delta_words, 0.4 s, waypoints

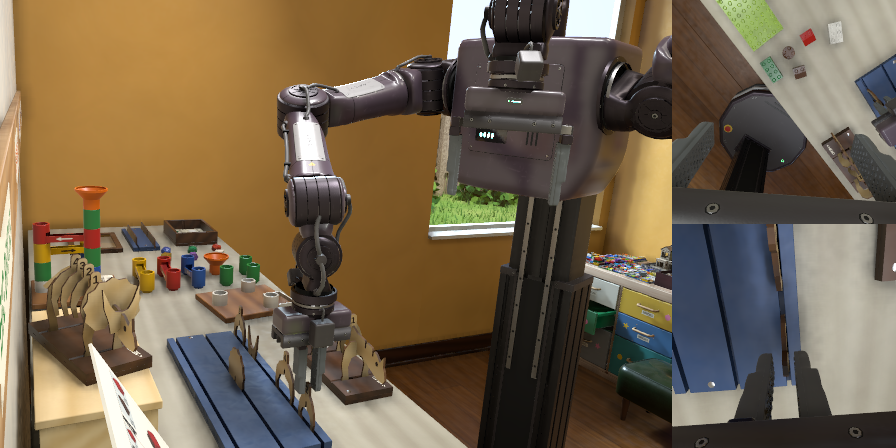R -13 433 836, 0 100 0, 89 0 46, 16. L 213 99 722, 0 100 0, -97 0 24, 110. Camera 512, 1 21 98, 100 -7 0

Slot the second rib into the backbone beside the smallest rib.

R up 2 tipaway 0 close 16 L right 0
